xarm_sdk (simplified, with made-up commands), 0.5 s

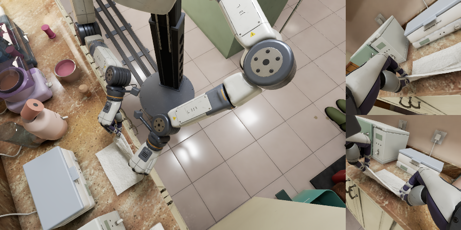R 533 56 84, 38 32 -87, 91 -29 30, 0, tips 6 42 123, 18 48 125, 6 45 63, -10 43 56, -22 42 51. L 622 184 89, 27 -9 -96, -92 28 -29, 0, tips 15 -37 125, 18 -53 126, 6 -45 63, -10 -43 56, -22 -41 51. Base. Camera 633 346 817, -31 -15 -94, -36 93 -3
right.set_servo_cartesian([532.6, 55.6, 84.5, 161.1, -23.7, 80.4])
right.set_gripper_position(0)
right.move_thumb(6.2, 42.4, 123.3)
right.move_index(17.5, 47.9, 124.6)
right.move_middle(6.2, 44.8, 62.6)
right.move_ring(-10.0, 42.7, 56.1)
right.move_little(-22.0, 42.1, 50.9)
left.set_servo_cartesian([621.5, 184.2, 89.3, -163.4, -0.1, -107.2])
left.set_gripper_position(0)
left.move_thumb(14.8, -37.3, 124.7)
left.move_index(17.6, -53.3, 126.2)
left.move_middle(6.1, -44.8, 63.1)
left.move_ring(-10.0, -42.8, 56.0)
left.move_little(-21.6, -41.5, 50.8)
base.move(0.0, 0.0, 0.0)

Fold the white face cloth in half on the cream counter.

right.set_servo_cartesian([540.3, 51.4, 87.8, 164.8, -24.3, 79.2])
right.set_gripper_position(1)
right.move_thumb(16.4, 53.0, 120.4)
right.move_index(20.1, 35.3, 119.7)
right.move_ring(-10.2, 43.0, 55.9)
right.move_little(-21.6, 42.2, 51.0)
left.set_servo_cartesian([629.9, 179.8, 91.4, -165.4, 0.3, -107.2])
left.move_thumb(15.8, -49.9, 120.3)
left.move_index(18.9, -37.9, 120.7)
left.move_middle(6.1, -44.8, 63.0)
left.move_ring(-10.2, -43.1, 55.9)
left.move_little(-20.9, -40.6, 51.5)
